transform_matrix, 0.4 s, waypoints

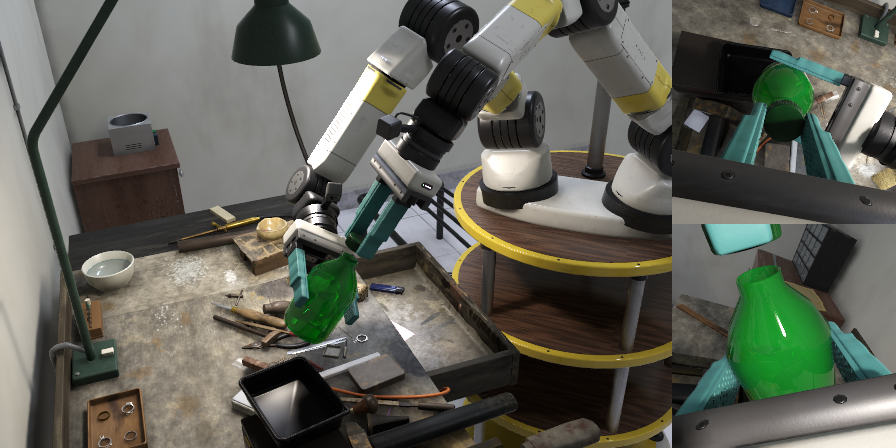R 763 -254 231, 82 51 -26, 56 -61 56, 77. L 710 -219 320, 34 -45 -83, -69 -72 11, 37. Camera 1494 165 818, -78 -42 -47, -45 89 -5
right matrix: -0.128 0.558 0.820 0.763 0.604 -0.612 0.511 -0.254 0.787 0.561 -0.259 0.231; gripper: 0.077
left matrix: 0.646 -0.685 0.337 0.710 -0.532 -0.720 -0.446 -0.219 0.548 0.109 -0.830 0.320; gripper: 0.037

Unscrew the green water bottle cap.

right matrix: -0.165 0.484 0.860 0.817 0.720 -0.536 0.440 -0.294 0.674 0.692 -0.260 0.207; gripper: 0.072
left matrix: 0.647 -0.685 0.334 0.700 -0.533 -0.720 -0.444 -0.205 0.545 0.109 -0.831 0.347; gripper: 0.027
